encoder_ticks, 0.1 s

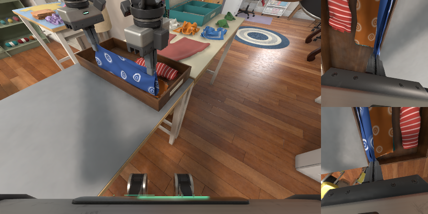R joints 110 9 -95 86 -70 90 20, 417 28 141, 0 1 -100, 83 -56 0, 2. L joints 109 32 -103 61 -75 95 -96, 563 246 141, 0 0 -100, -83 56 0, 2. Torso joints 286. Base. Head 0 53. Camera 114 0 351, 61 0 -80, 0 -100 0
3304,2149,970,3024,1254,3069,2278,2,3283,2408,876,2738,1195,3132,952,2,286,0,0,2048,2049,2648

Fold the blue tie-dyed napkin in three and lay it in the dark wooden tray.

3293,2151,963,3033,1243,3057,2282,0,3271,2414,874,2748,1189,3118,955,0,286,0,0,2048,2048,2648
